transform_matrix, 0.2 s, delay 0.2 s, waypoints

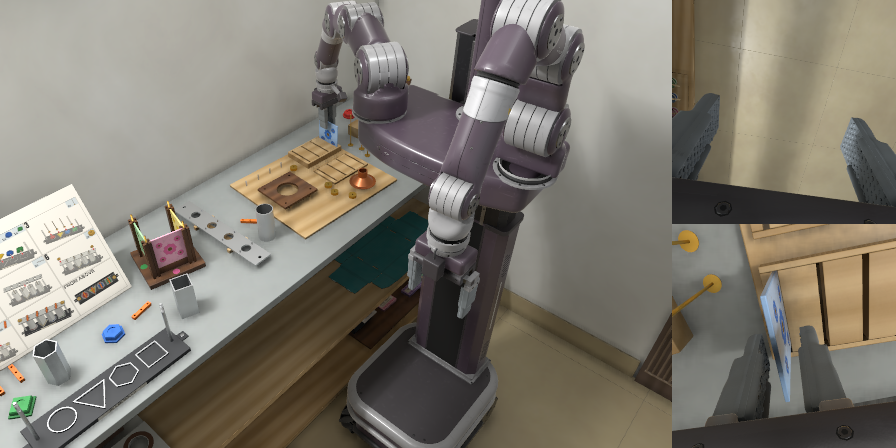R -213 -608 105, 1 1 -100, 100 -7 1, 26. L 387 208 333, 0 0 -100, 0 100 0, 94. Base. Camera 1039 543 1108, -57 -51 -65, -66 75 -1
right matrix: 0.068 0.998 0.008 -0.213 0.998 -0.069 0.006 -0.608 0.007 0.007 -1.000 0.105; gripper: 0.026
left matrix: -1.000 0.000 -0.001 0.387 0.000 1.000 0.001 0.208 0.001 0.001 -1.000 0.333; gripper: 0.094
base: 0.000 0.000 0.000

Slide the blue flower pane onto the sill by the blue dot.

right matrix: 0.069 0.998 0.002 -0.213 0.998 -0.069 0.000 -0.609 0.000 0.002 -1.000 0.096
left matrix: -1.000 0.000 0.000 0.387 0.000 1.000 0.001 0.207 0.000 0.001 -1.000 0.333
base: 0.001 0.000 0.000
